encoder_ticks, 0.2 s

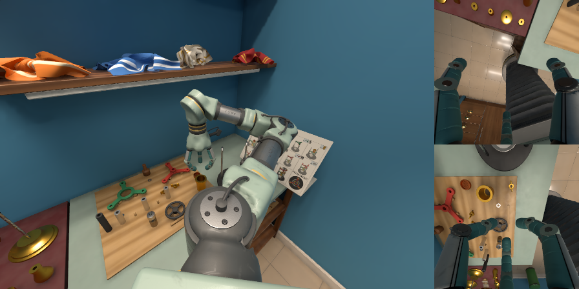R joints 93 121 -72 127 -130 136 32, 144 -542 240, -1 0 -100, -25 97 0, 38, tips 0 -27 147, 23 14 147, -24 13 147. L joints 112 9 -88 89 -108 117 -48, 452 -29 325, 0 0 -100, 0 -100 0, 142, tips 0 82 147, 71 -41 147, -71 -41 147. Torso joints 366. Base. Head -84 32. Camera 33 -92 623, 9 -84 -53, -99 -10 0
3104,3423,1225,3493,567,3600,2409,38,0,-27,147,23,14,147,-24,13,147,3319,2147,1043,3057,821,3379,1503,142,0,82,147,71,-41,147,-71,-41,147,366,0,0,2048,1092,2413

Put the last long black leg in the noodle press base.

3164,3275,1144,3505,568,3572,2588,38,0,-27,147,23,14,147,-24,13,147,3317,2147,1047,3057,817,3384,1502,142,0,82,147,71,-41,147,-71,-41,147,366,0,0,2048,1093,2413
